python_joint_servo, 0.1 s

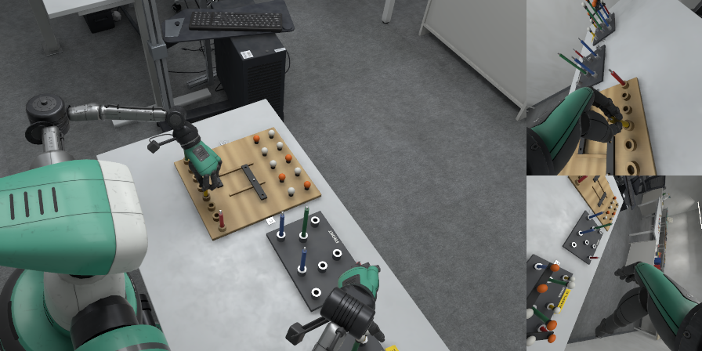R joints -1 114 39 103 121 -64 -57, 540 -309 329, 46 -27 -84, 31 94 -13, 96, tips 15 -12 123, 21 106 124, 4 106 125, -13 107 122, -28 104 102. L joints 73 92 -65 117 117 -60 -55, 433 298 65, 0 0 -100, -34 94 0, 2, tips 15 -38 124, 23 -52 125, 6 -58 125, -10 -41 59, -21 -39 54. Torso joints 150. Base. Camera 180 -571 1211, 29 56 -78, 89 -45 1
right.servo_j([-0.023, 1.988, 0.687, 1.792, 2.116, -1.113, -0.993])
right.gripper.move(0.096)
right.move_thumb(0.015, -0.012, 0.123)
right.move_index(0.021, 0.106, 0.124)
right.move_middle(0.004, 0.106, 0.125)
right.move_ring(-0.013, 0.107, 0.122)
right.move_little(-0.028, 0.104, 0.102)
left.servo_j([1.271, 1.598, -1.126, 2.034, 2.050, -1.042, -0.955])
left.gripper.move(0.002)
left.move_thumb(0.015, -0.038, 0.124)
left.move_index(0.023, -0.052, 0.125)
left.move_middle(0.006, -0.058, 0.125)
left.move_ring(-0.010, -0.041, 0.059)
left.move_little(-0.021, -0.039, 0.054)
torso.move(0.150)
base.move(0.000, 0.000, 0.000)

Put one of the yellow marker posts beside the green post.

left.servo_j([1.323, 1.587, -1.053, 2.031, 2.070, -1.141, -0.888])
left.gripper.move(0.000)
left.move_thumb(0.016, -0.044, 0.122)
left.move_index(0.023, -0.050, 0.124)
left.move_middle(0.006, -0.052, 0.123)
left.move_ring(-0.010, -0.041, 0.057)
left.move_little(-0.021, -0.040, 0.052)
